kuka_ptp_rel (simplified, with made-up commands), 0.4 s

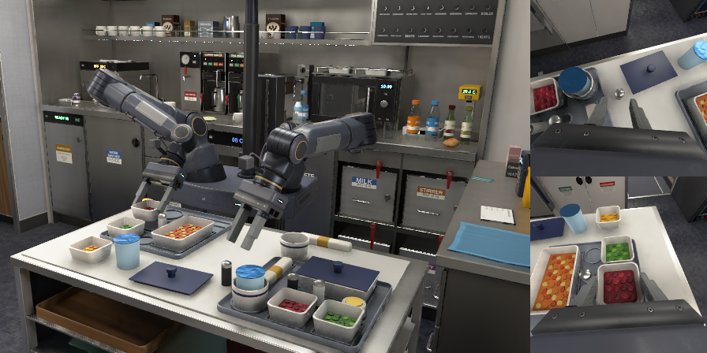R joints 13 54 53 119 63 -74 110, 506 -58 66, 70 -7 -71, -10 -99 0, 74. L joints 42 61 70 66 113 -59 -13, 687 297 99, 48 -26 -84, -47 -88 0, 39. Torso joints 522. Base. Camera 1530 688 491, -90 -36 -26, -38 93 2

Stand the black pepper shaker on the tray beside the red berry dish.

R: PTP_REL {A1 -0.12, A2 2.07, A3 -2.07, A4 0.30, A5 -2.92, A6 0.04, A7 1.99}
R: GRIP(68.4)
L: PTP_REL {A1 -3.01, A2 5.35, A3 -3.12, A4 -3.16, A5 -2.74, A6 3.57, A7 0.03}
L: GRIP(48.1)
